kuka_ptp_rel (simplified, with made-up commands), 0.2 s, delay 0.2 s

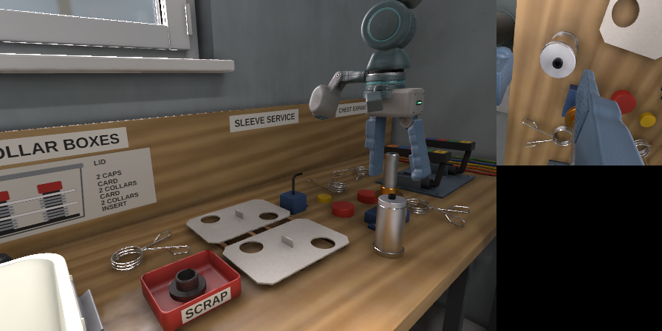R joints 3 30 126 0 24 106, 456 -25 941, 0 0 -100, 95 -32 0, 65. Torso joints 262. Camera 360 553 1099, 55 -80 -25, -83 -56 -4

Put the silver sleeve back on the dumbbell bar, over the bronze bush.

PTP_REL {A1 0.12, A2 2.73, A3 -0.08, A4 0.46, A5 -2.73, A6 -0.56}
GRIP(61.8)
